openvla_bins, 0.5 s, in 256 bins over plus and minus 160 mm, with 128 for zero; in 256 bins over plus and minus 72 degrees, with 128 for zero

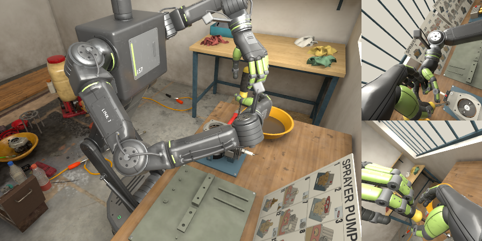R 215 -79 752, -26 -45 86, 96 -3 28, 50, tips 15 15 125, 23 79 125, 6 79 125, -10 40 66, -21 39 59. L 191 -124 706, 1 80 60, -44 -53 72, 58, tips 15 -10 124, 21 -83 125, 4 -83 126, -13 -84 122, -27 -86 109. Base. Camera 1476, -2 -80 -60

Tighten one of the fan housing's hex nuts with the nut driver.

126 125 134 128 128 128 133 128 128 128 128 128 128 128 128 128 128 128 128 128 128 128 128 128 128 128 128 128 154 128 128 128 128 128 128 128 128 128 128 128 128 128 128 128 128 128 128
